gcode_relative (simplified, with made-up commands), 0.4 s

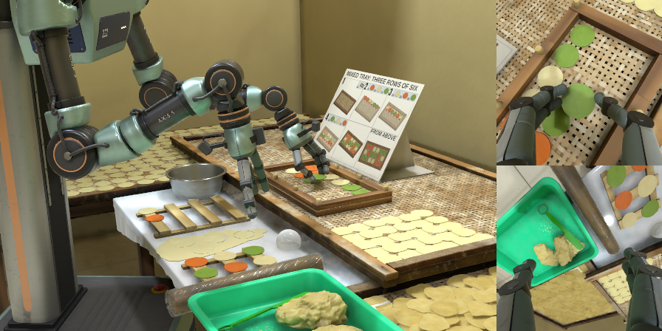R 452 -259 229, 20 0 -98, 0 100 0, 126, tips 0 -75 146, 12 74 147, -12 74 147. L 559 309 106, 47 -15 -87, -47 -88 -10, 43, tips 0 31 145, 12 -26 146, -12 -33 147. Base. Camera 599 -1537 653, -12 96 -27, 99 11 -5

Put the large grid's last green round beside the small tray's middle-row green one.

T2 G91 G1 X10.6 Y5.1 Z-13.5 A0.2 B-0.2 C0.8 S28.3
